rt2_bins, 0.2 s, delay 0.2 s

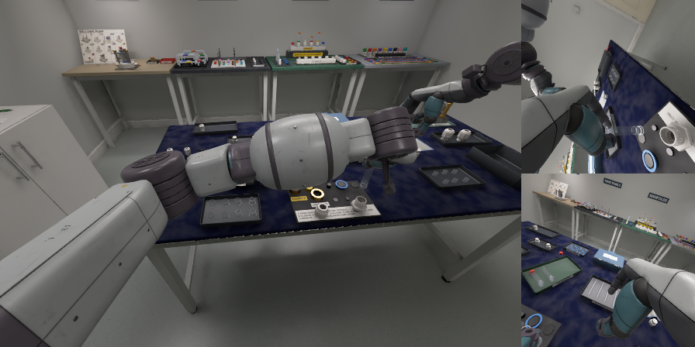R 829 -474 195, -3 26 -97, 99 11 0, 38, tips 21 18 153, 21 98 154, 8 54 93. L 727 -350 137, 63 6 -78, -18 98 -7, 4, tips 21 -41 153, 24 -74 155, 9 -55 78. Base. Head -1 40. Camera 256 -2 505, 76 -2 -65, -2 -100 0

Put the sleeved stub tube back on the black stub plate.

0 128 128 128 128 128 128 174 128 128 128 128 128 128 128 128 128 128 128 117 133 130 128 255 128 128 128 128 128 128 128 128 128 128 128 128 128 128
